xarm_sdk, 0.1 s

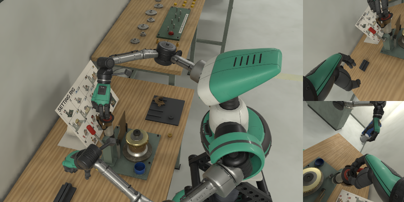R 539 -108 312, -1 -1 -100, 15 99 -1, 20, tips 14 30 124, 23 65 125, 6 65 125, -10 40 63, -21 39 57. L 600 203 312, 0 1 -100, -71 70 0, 45, tips 15 -17 124, 23 -77 125, 6 -77 125, -10 -40 66, -21 -39 60. Base. Camera 350 922 1321, 0 -74 -67, -100 0 1
right.set_servo_cartesian([539.5, -108.0, 311.7, -179.6, -0.3, 171.3])
right.set_gripper_position(179)
right.move_thumb(14.5, 30.0, 124.0)
right.move_index(23.4, 65.2, 125.4)
right.move_middle(5.8, 65.3, 125.0)
right.move_ring(-9.7, 40.5, 63.2)
right.move_little(-21.1, 39.3, 57.1)
left.set_servo_cartesian([600.4, 202.6, 312.1, 179.8, 0.2, -134.6])
left.set_gripper_position(399)
left.move_thumb(15.2, -17.0, 124.1)
left.move_index(23.5, -77.1, 125.1)
left.move_middle(6.4, -77.1, 125.2)
left.move_ring(-10.0, -40.1, 65.9)
left.move_little(-21.3, -39.2, 59.7)
base.move(0.0, 0.0, 0.0)

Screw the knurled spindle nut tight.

right.set_servo_cartesian([539.2, -106.9, 312.2, -179.8, -0.3, 142.0])
right.set_gripper_position(47)
right.move_thumb(16.3, 42.6, 120.3)
right.move_index(22.4, 58.3, 123.2)
right.move_middle(5.8, 58.2, 122.8)
right.move_ring(-9.7, 40.5, 60.6)
right.move_little(-20.1, 39.8, 55.2)
left.set_servo_cartesian([600.2, 203.0, 312.3, 179.9, 0.2, -134.6])
left.set_gripper_position(403)
left.move_thumb(15.3, -16.7, 124.1)
left.move_index(23.4, -77.3, 125.0)
left.move_middle(6.3, -77.2, 125.3)
left.move_ring(-10.1, -40.1, 65.9)
left.move_little(-20.8, -39.4, 59.9)
